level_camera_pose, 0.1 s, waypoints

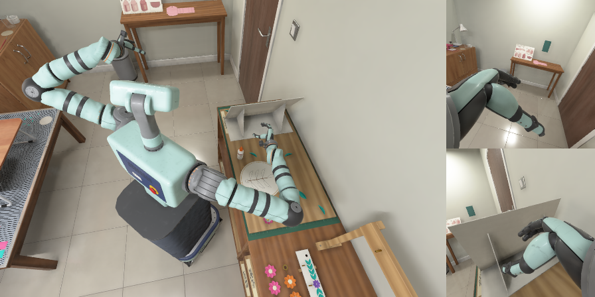R 201 848 683, -60 43 67, 63 -25 73, 60, tips 13 3 104, 18 76 106, 3 76 105. L -377 526 890, 61 57 55, 67 0 -74, 81, tips 13 10 103, 18 -89 104, 3 -89 105. Base. Camera 1065, 1 83 55, 100 -1 0
R550712421440543567563475573060t500500500i500500500m500500500 L406631473561557555567500426081t500500500i500500500m500500500 B500500500

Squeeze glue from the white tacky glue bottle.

R548729408431541560558480579060 L405631472561557555567500426081
